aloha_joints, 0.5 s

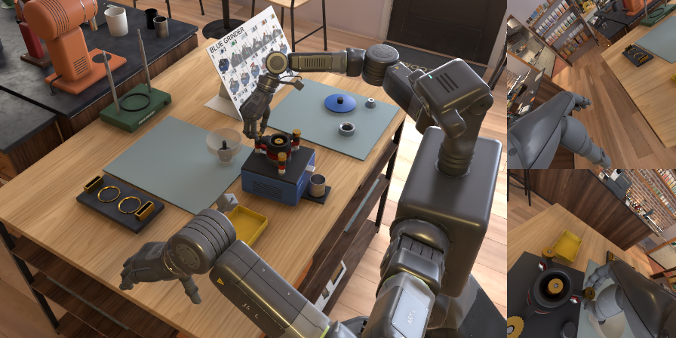R joints 97 44 -93 71 122 -67 -53, 561 -212 187, 0 -1 -100, 26 96 -1, 17, tips 15 31 124, 24 64 125, 6 63 124, -10 42 56, -22 42 51. L joints 12 110 17 94 107 -78 9, 398 487 409, 0 0 -100, -100 0 0, 96, tips 15 12 123, 21 -106 124, 4 -106 125, -13 -107 122, -28 -104 102. Torso joints 296. Base. Camera 27 858 1142, 34 -65 -68, -90 -44 -2
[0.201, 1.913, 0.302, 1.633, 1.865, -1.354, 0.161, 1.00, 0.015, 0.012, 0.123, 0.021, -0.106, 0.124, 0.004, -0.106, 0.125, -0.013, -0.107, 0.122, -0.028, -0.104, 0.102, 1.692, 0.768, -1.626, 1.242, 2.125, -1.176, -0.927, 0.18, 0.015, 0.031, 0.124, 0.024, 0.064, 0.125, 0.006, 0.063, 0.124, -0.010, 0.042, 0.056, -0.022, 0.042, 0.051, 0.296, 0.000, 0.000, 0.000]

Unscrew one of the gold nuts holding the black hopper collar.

[0.201, 1.911, 0.300, 1.635, 1.863, -1.353, 0.162, 1.00, 0.015, 0.012, 0.123, 0.021, -0.106, 0.124, 0.004, -0.106, 0.125, -0.013, -0.107, 0.122, -0.028, -0.104, 0.102, 1.646, 0.352, -1.557, 0.522, 2.163, -1.888, -1.928, 0.02, 0.016, 0.046, 0.120, 0.022, 0.058, 0.124, 0.006, 0.059, 0.123, -0.011, 0.042, 0.056, -0.021, 0.041, 0.051, 0.297, 0.000, 0.000, 0.000]
